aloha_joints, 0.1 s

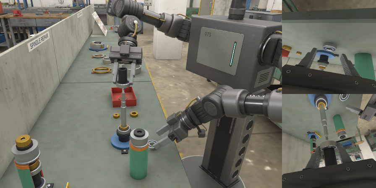R joints 110 26 -96 107 -49 -7 124, 592 -14 1078, 45 55 -71, -77 63 0, 45. L joints 88 37 -113 126 -29 -40 111, 503 87 862, 50 -50 -71, 71 71 0, 70. Torso joints 680. Base. Camera 909 569 1353, -50 -75 -44, -84 55 2
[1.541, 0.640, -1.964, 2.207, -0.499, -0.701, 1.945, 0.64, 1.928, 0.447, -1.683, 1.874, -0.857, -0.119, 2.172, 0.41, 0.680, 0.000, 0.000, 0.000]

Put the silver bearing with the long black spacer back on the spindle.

[1.523, 0.629, -1.961, 2.182, -0.485, -0.699, 1.925, 0.64, 1.901, 0.455, -1.689, 1.885, -0.845, -0.147, 2.158, 0.32, 0.680, 0.000, 0.000, 0.000]
